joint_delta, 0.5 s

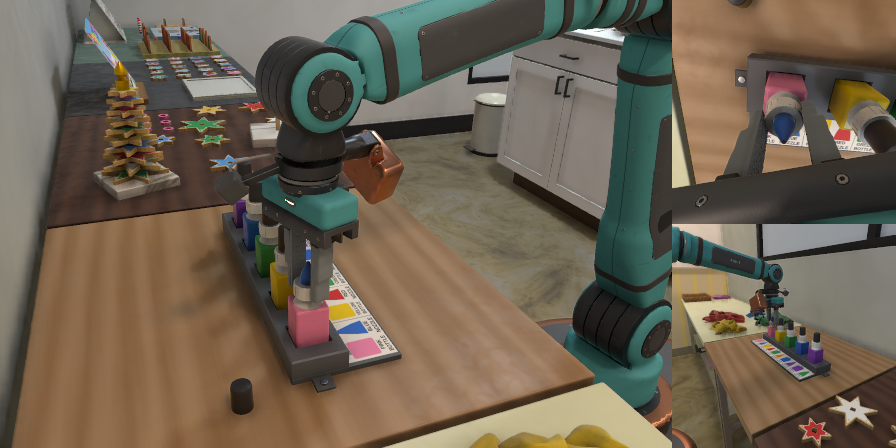R joints -23 7 95 0 77 170, 676 266 104, 1 0 -100, 55 -84 0, 32. Base. Camera 717 821 454, -11 -89 -44, -99 12 2

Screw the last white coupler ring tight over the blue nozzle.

R500502498501505513515 B500500500
